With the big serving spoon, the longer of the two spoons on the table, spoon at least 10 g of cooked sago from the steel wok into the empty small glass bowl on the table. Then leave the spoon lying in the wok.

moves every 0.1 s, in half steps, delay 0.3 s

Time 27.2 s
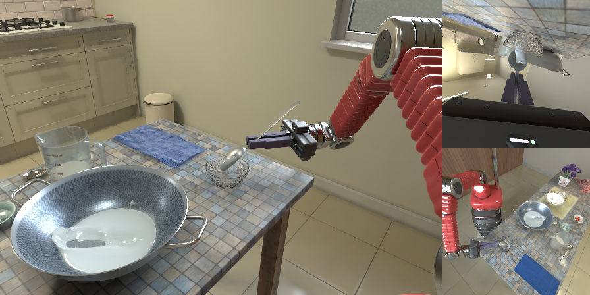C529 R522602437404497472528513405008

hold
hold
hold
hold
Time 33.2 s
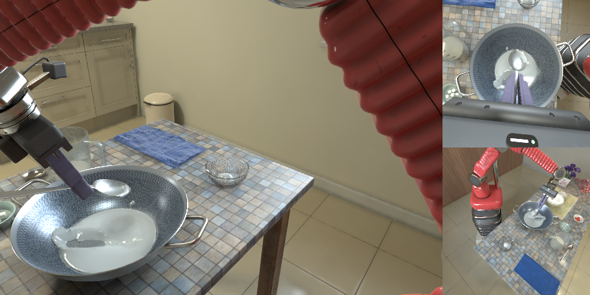C529 R440597362527591530574500432008

R509560511
R507544507
R503532503
R501520501
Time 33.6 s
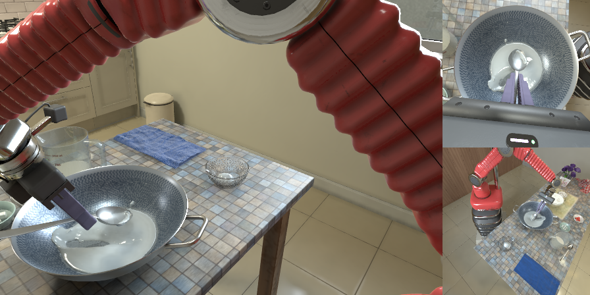C529 R442612364527591530574500432008

R500508500501500499500
R500500500
hold
hold
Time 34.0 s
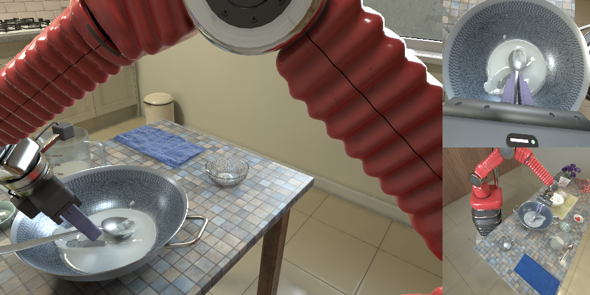C529 R442616364528591530574500432008

hold
R500498500500500500524
hold
hold
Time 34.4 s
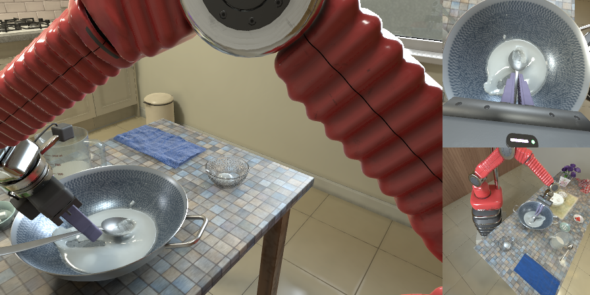C529 R442616364528591530574500432008

hold
hold
hold
hold
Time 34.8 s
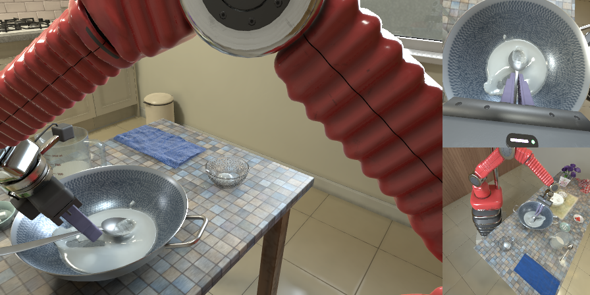C529 R442616364528591530574500432023

hold
R501496499
R500488497
R497476497
